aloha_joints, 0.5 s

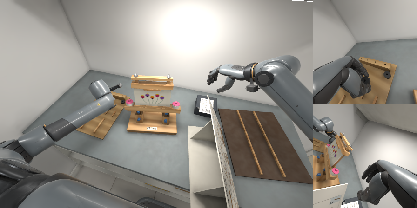R joints 41 52 -31 108 73 -57 -5, 625 -95 297, 15 21 -97, 58 77 26, 34, tips 17 22 123, 26 72 125, 6 73 125, -15 72 121. L joints 5 56 -22 102 17 -70 89, 561 441 98, 12 -9 -99, -59 -81 1, 19, tips 17 -29 123, 25 -65 125, 6 -64 124, -14 -42 57. Torso joints 692. Base. Head 17 49. Camera 125 23 684, 63 19 -75, 29 -96 0
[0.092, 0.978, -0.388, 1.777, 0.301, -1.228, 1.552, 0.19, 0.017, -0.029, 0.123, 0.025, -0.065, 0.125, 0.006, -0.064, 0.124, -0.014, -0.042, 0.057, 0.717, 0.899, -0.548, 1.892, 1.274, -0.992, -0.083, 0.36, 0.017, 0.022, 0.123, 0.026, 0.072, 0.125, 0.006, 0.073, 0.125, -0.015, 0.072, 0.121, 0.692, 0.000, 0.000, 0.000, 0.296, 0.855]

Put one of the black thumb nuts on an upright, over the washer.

[-0.189, 1.213, 0.020, 2.045, 0.727, -0.935, 1.306, 0.04, 0.019, -0.048, 0.118, 0.024, -0.054, 0.122, 0.006, -0.057, 0.121, -0.013, -0.043, 0.057, 0.715, 0.899, -0.549, 1.892, 1.272, -0.991, -0.084, 0.36, 0.017, 0.021, 0.123, 0.026, 0.072, 0.125, 0.006, 0.073, 0.125, -0.015, 0.072, 0.121, 0.693, 0.000, 0.000, 0.000, 0.296, 0.855]
